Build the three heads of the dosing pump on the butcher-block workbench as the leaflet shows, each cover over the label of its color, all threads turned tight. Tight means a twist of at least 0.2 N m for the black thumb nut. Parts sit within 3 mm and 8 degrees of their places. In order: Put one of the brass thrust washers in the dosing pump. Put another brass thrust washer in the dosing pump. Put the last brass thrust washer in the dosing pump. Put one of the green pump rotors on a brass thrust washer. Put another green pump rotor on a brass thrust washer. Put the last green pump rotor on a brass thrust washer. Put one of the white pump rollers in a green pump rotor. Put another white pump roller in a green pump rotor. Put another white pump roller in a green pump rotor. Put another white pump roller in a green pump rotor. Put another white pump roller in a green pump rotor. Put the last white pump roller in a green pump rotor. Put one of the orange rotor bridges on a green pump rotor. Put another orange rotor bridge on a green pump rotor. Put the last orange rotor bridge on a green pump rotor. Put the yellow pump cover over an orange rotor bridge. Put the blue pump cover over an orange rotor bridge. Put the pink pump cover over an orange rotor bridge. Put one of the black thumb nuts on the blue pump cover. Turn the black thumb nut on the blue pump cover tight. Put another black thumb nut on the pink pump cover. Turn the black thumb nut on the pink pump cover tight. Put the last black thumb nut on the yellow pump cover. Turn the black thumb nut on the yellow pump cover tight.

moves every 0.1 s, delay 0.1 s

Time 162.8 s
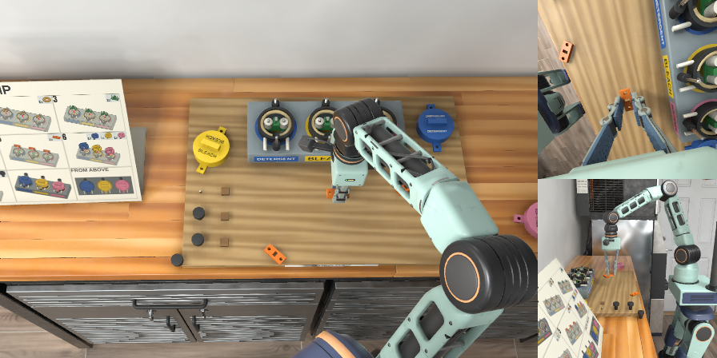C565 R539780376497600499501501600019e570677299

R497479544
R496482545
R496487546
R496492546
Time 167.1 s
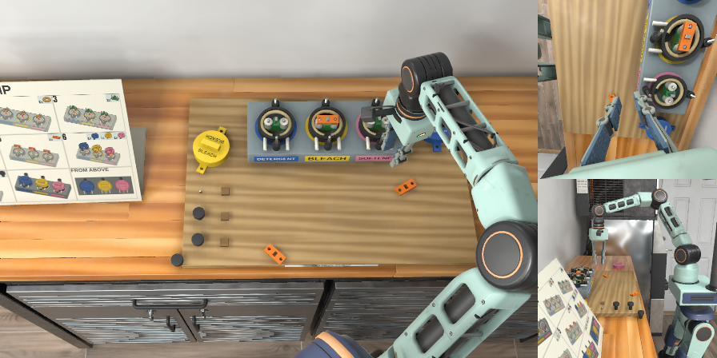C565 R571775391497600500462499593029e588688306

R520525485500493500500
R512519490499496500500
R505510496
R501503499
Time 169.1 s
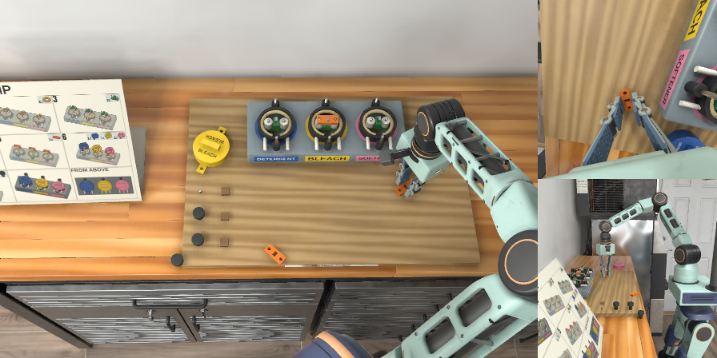C565 R580797383498600500452499588020e595692304

R498481505500502500500
R495470513500506500500
R491462521500509500500
R488460528500512500500e489500516
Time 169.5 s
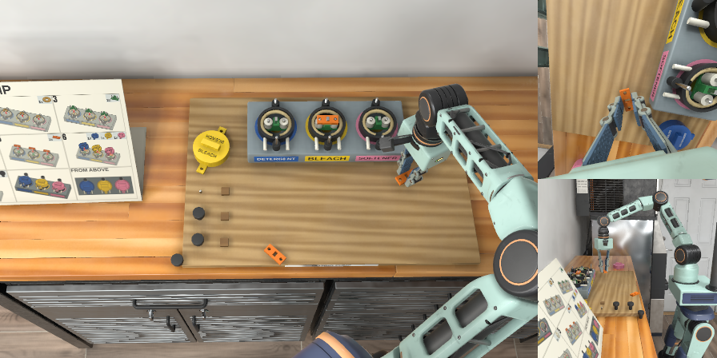C565 R579786387498600500457499590019e593690304

R486461532500514500500e489504522
R484468536500516500500
R482478539500517500500
R483488535501515500500
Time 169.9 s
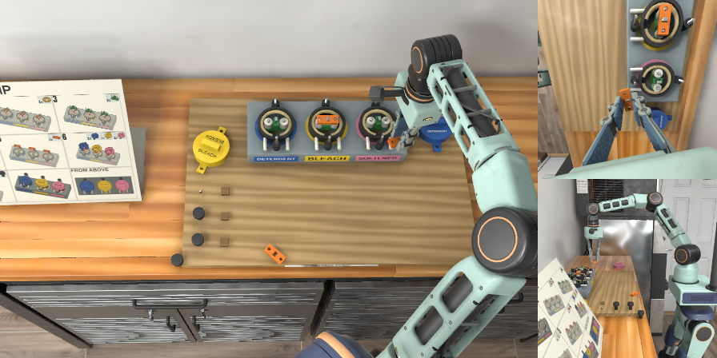C565 R573771401497600499478500598019e587692314

R486498528501512500500
R490504522501510500500
R491508519501508500500
R493513514500505500500
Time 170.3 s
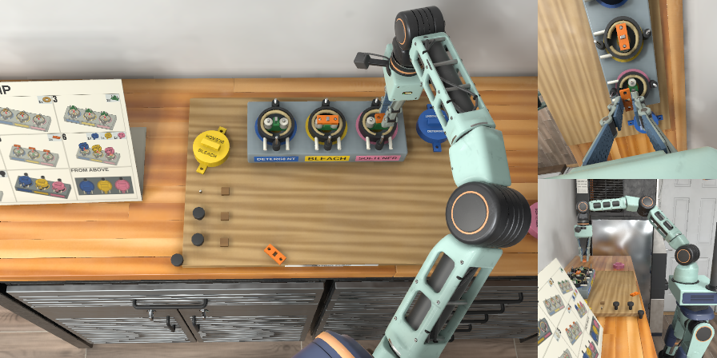C565 R567771413497600499496501600019e581698326

R496515508500503500500
R499510504
hold
hold
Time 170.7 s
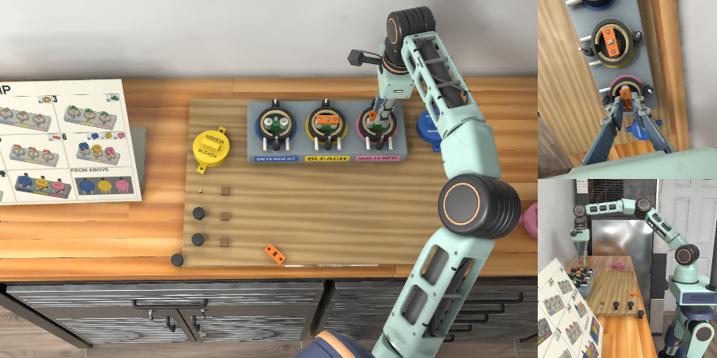C565 R565776416497600499500501600019e580701330

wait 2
R500501500
R500502499
R500504499
R500505500
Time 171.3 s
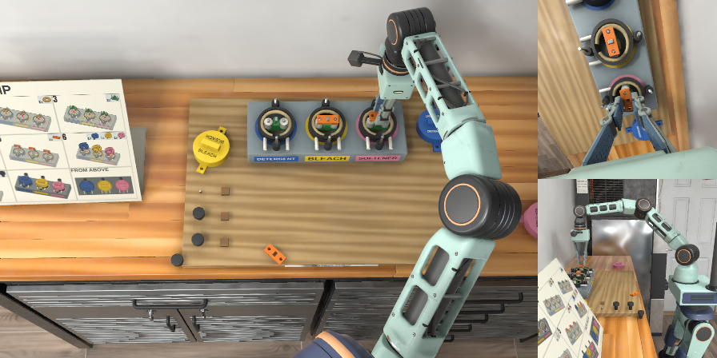C565 R565776416497600499500501600019e580701330

R500506500
R500506500
R500504500
R500503500
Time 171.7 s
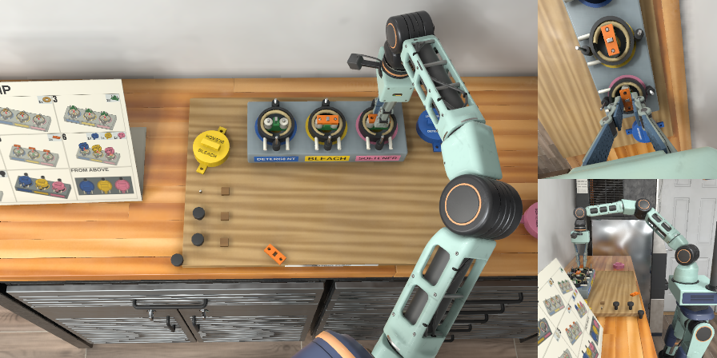C565 R565778416497600499500501600019e580701330

hold
hold
hold
R500500500500500500510
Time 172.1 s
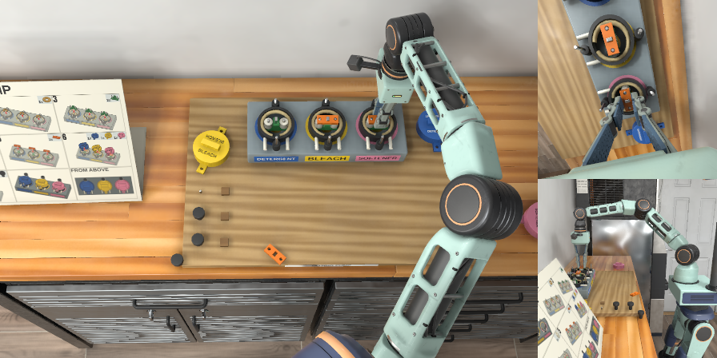C565 R565779416497600499500501600019e581701330

hold
hold
R500498500
R500491500
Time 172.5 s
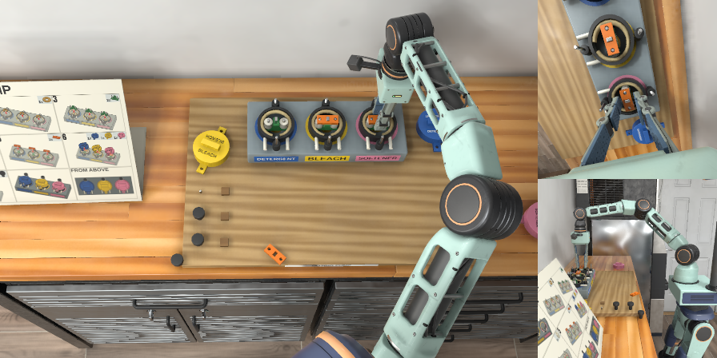C565 R565779416497600499500501600029e581701330

R499484499500501500500
R495484495500502500500
R491489489500503500500
R487495483500505500500
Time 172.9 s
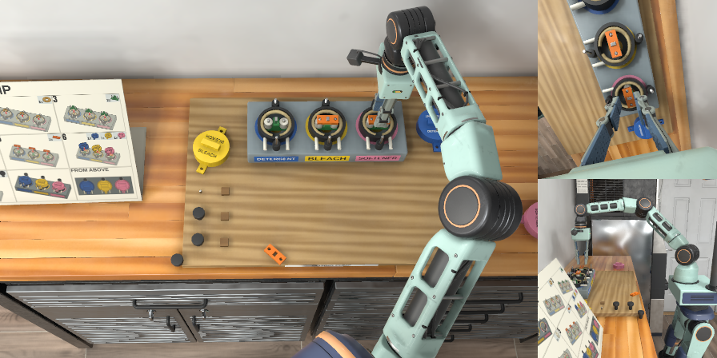C565 R564773415497600499502501600029e579700329

R482500477500507500500e498485483
R475504470500509500500e496481478
R470507463500511500500e491477474
R468509460499511500500
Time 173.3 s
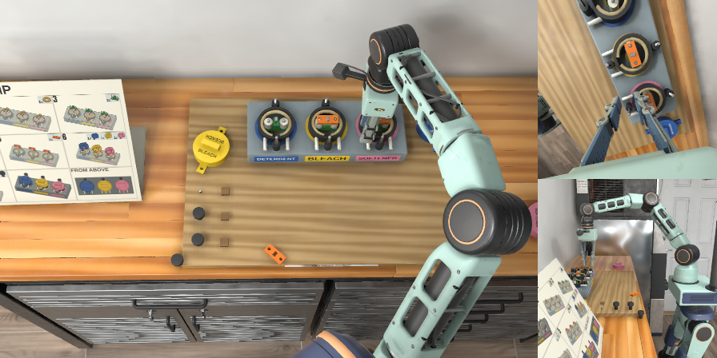C565 R554774403497600500514501599029e578692321

R468510460499511500500
R468510461499512500500
R467509461500512501500
R467509461500512501500
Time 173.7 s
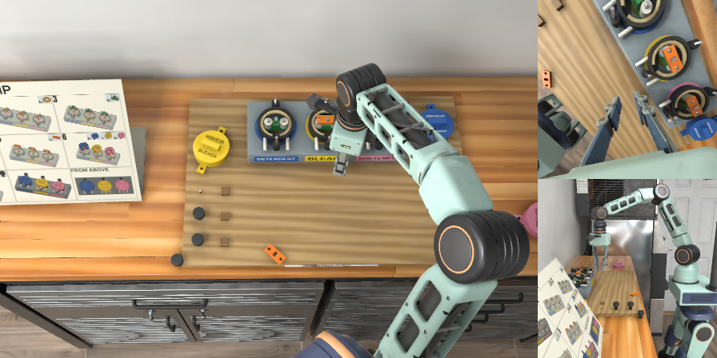C565 R540778386498600499531501595029e571682309

R469509461499511500500
R468509461499511501500
R468509461499512501500
R468509460499512500500
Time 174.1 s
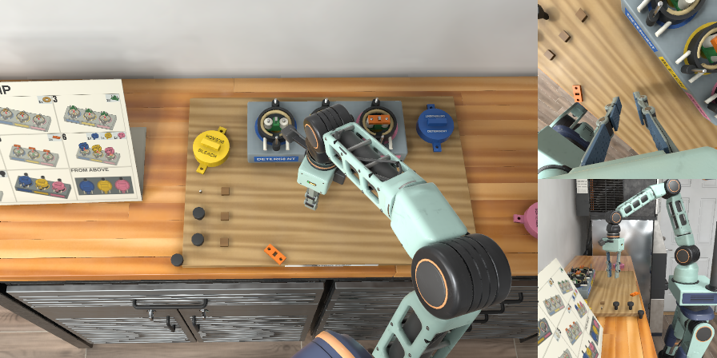C565 R525782369497600500548502588029e560675297

R467509461499511500500
R469508463500511501500
R471508465500511501500
R476506471499508500500
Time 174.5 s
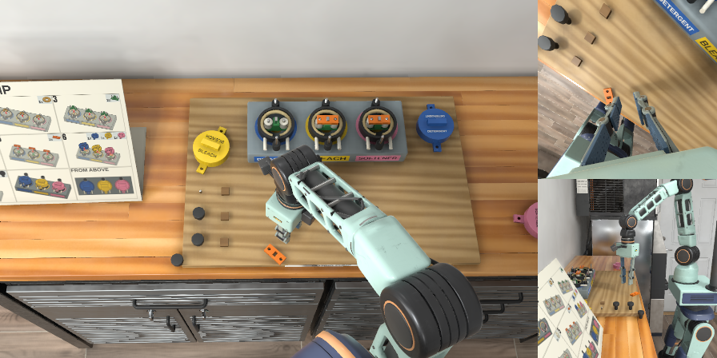C565 R511785352498600500562502578029e549671285

R484505481499506500500
R493503491
R498500498
hold
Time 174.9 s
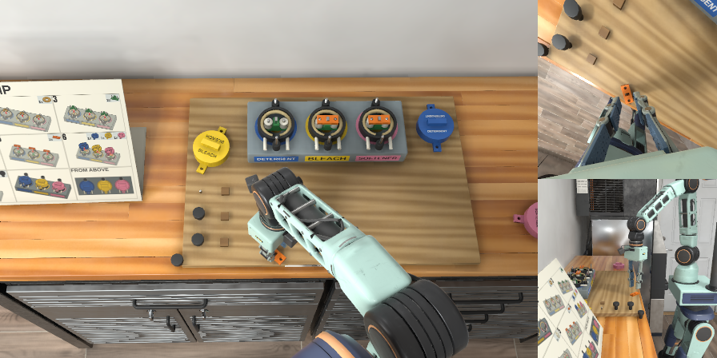C565 R505787344498600499568502573029e544670280

hold
R501508500
R501516500
R500519501e516504524
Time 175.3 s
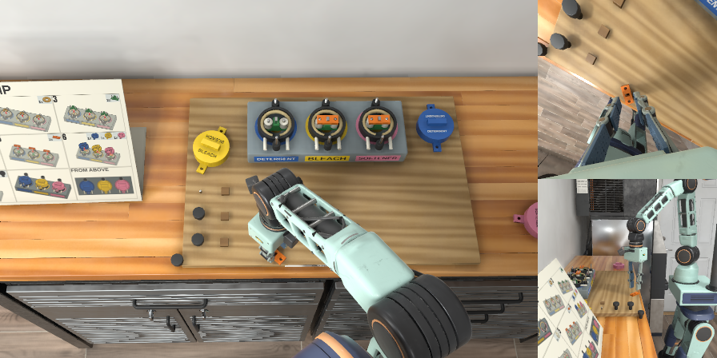C565 R505789344498600499568503573029e545671282

R500517500e514504522
R500512500e508503514
R499507500
hold
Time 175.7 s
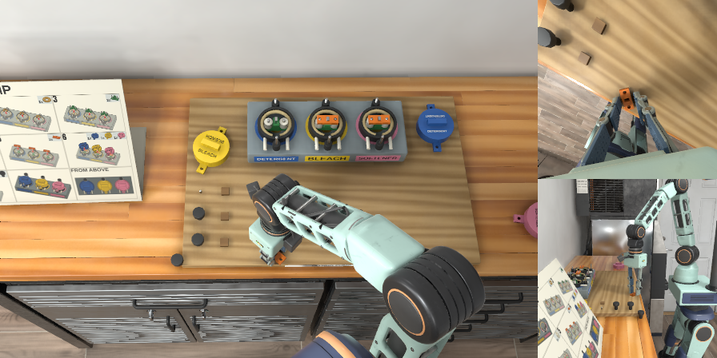C565 R505796344498600498568503573029e550672291

hold
hold
hold
R500500500500500500480
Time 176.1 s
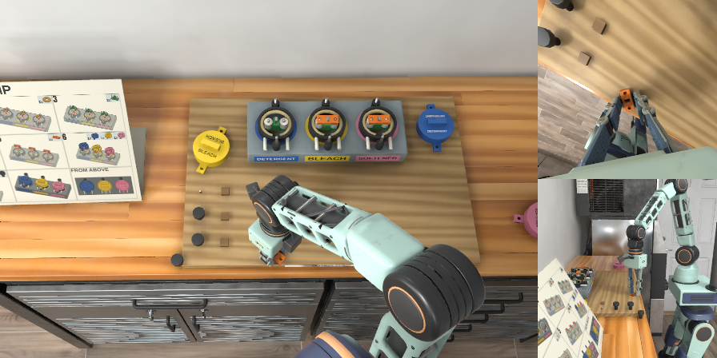C565 R505796344498600499568503573029e551672291

hold
hold
R501499501
R501494503500499500500
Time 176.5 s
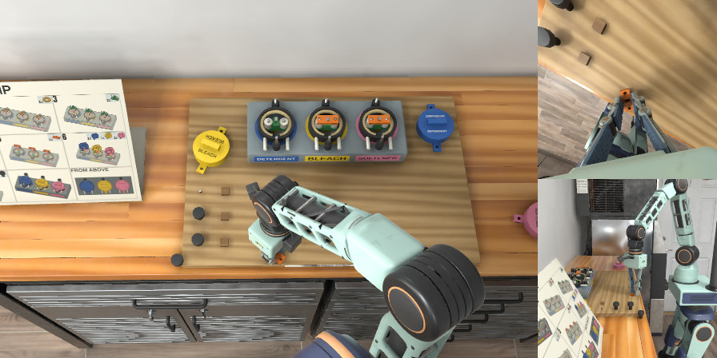C565 R505796344498600499568503573020e551672291

R500487507500498500500
R500483520500494500500
R501482534500490500500
R502482543500488500500
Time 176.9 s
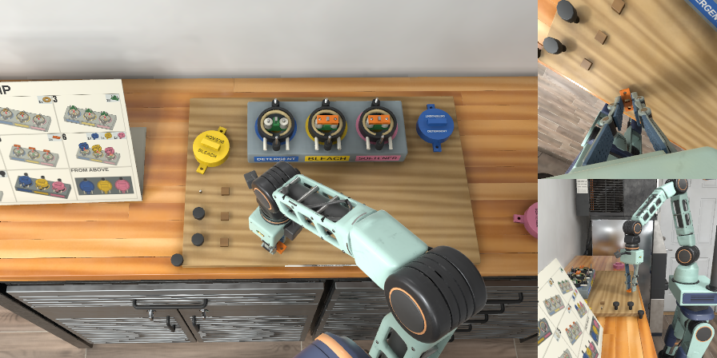C565 R505790351498600499563502578019e551672291

R501480546500487500500
R500479546500486500500
R501479548501486500500
R502479548501486500500
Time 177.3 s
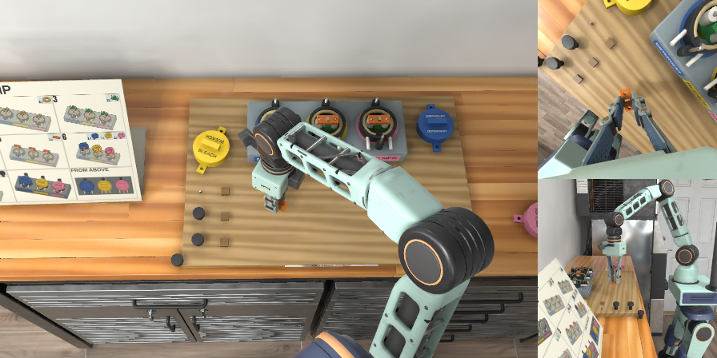C565 R506781371498600497546503589019e558678307

R501479547501486500500
R501482548501486500500e503523535
R500484549501485500500e500526537
R500490548501485500500
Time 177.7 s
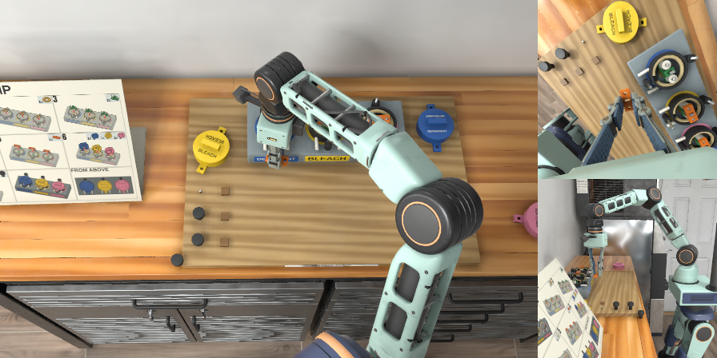C565 R507773392498600497525503597019e560687322

R500495546501486500500
R500500540501489500500
R500504532501491500500
R499509521501493500500
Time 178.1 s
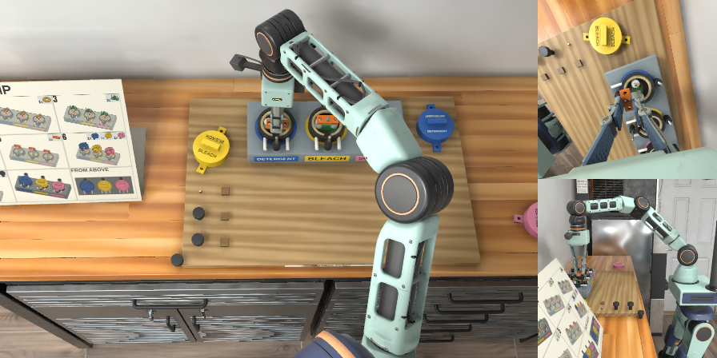C565 R508772411497600497506503600019e556700337

R499512513501496500500
R499508507501498500500
hold
hold
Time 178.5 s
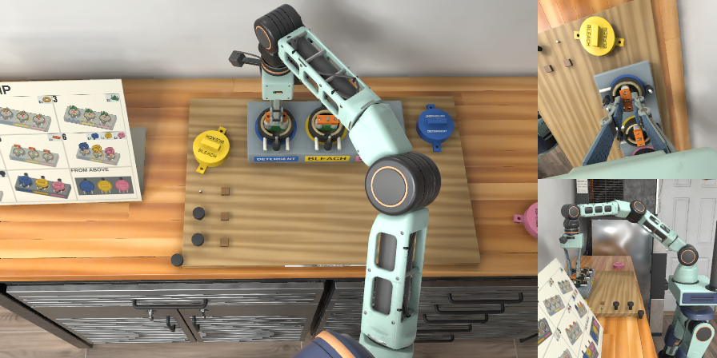C565 R508776416498600498500502600019e553705342

hold
hold
R500501500
R500502500
R500504500
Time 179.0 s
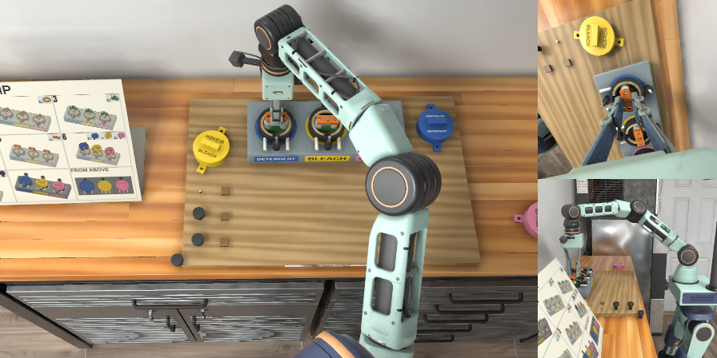C565 R508776416498600498500502600019e553705342

R500505499
R500506499
R500506500
R500504500
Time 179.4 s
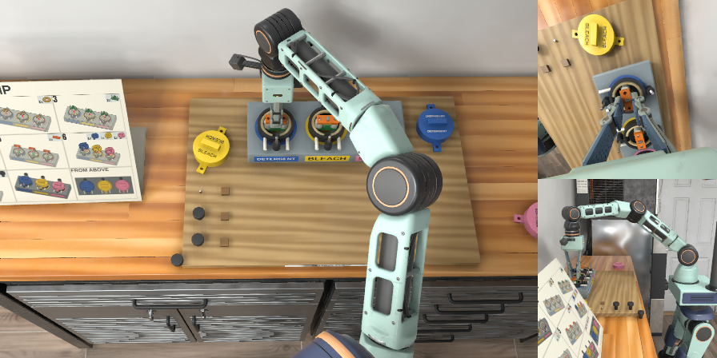C565 R508778416498600498500502600019e554705342

R500503500
hold
hold
hold
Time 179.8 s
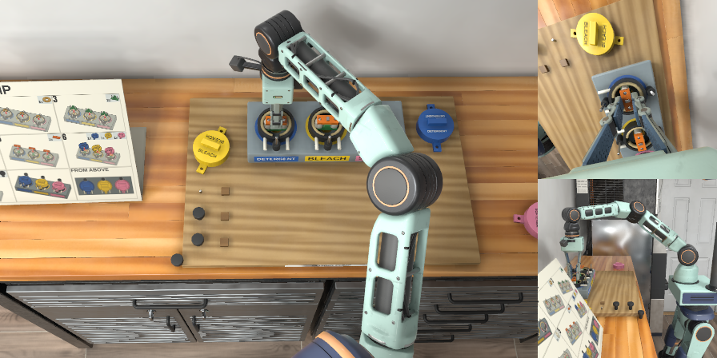C565 R508779416498600498500502600019e554705342

R500500500500500500510
hold
hold
R500499500
R499492500
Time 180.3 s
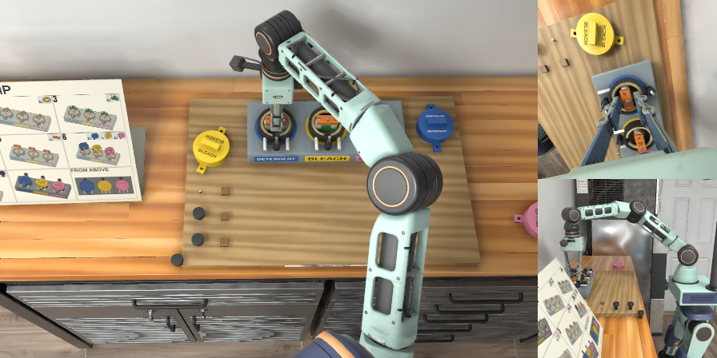C565 R508779416498600498500502600030e554705342

R498485500
R492487498500503500500
R484494496500506500500
R474502495500508500500
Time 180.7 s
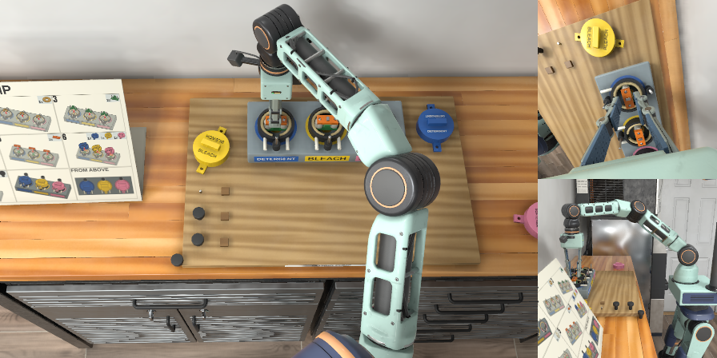C565 R506775415498600498502502600029e552704341

R466509492500510500500e484504504
R459515490500513500500e480506505
R455517489500515500500e475507505
R454517490500514500500
